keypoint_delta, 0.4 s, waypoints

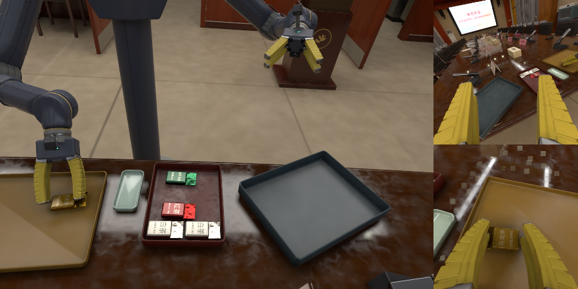R -349 612 462, 17 68 -72, -97 0 -22, 62. L 237 341 756, -26 20 -94, -95 11 29, 110. Camera 1426, 5 65 76, 100 -8 0

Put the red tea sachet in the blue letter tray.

R500444500496501499505501501 L499501498498494500498496499
